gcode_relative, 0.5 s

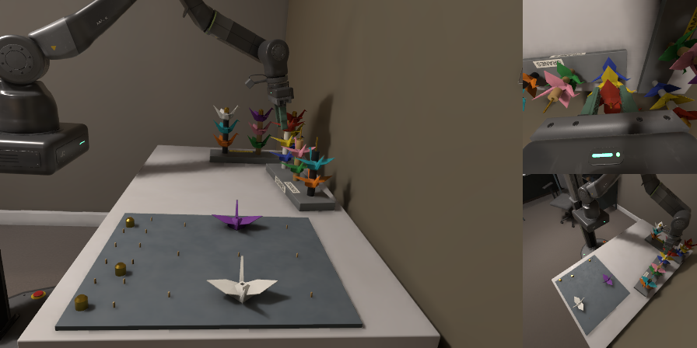R 767 151 175, 20 3 -98, -16 99 0, 36. Base. Camera 598 -1026 381, 9 95 -31, 99 -7 7

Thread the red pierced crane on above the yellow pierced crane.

G91 G1 X-0.3 Y-0.2 Z1.6 A0.0 B0.0 C0.0 S47.7
